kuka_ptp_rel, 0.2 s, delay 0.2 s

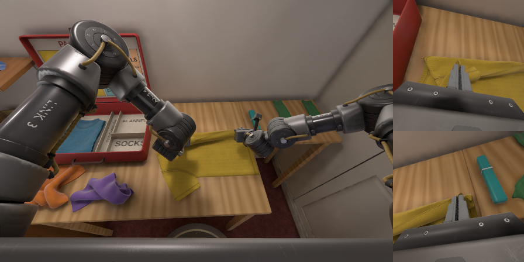R joints 84 35 -126 113 -18 -65 -46, 588 -214 43, 79 3 -62, 4 -100 0, 4. L joints 100 -5 -133 118 -70 -50 34, 524 74 86, 70 -5 -71, -6 -100 0, 3. Torso joints 687. Base. Head 0 52. Camera 126 0 626, 62 0 -79, 0 -100 0

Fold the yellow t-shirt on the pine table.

R: PTP_REL {A1 -0.08, A2 -0.16, A3 -2.40, A4 -0.80, A5 8.51, A6 -0.57, A7 -6.00}
R: GRIP(0.0)
L: PTP_REL {A1 -2.31, A2 5.54, A3 2.58, A4 -0.26, A5 5.89, A6 -5.25, A7 -13.15}
L: GRIP(0.0)
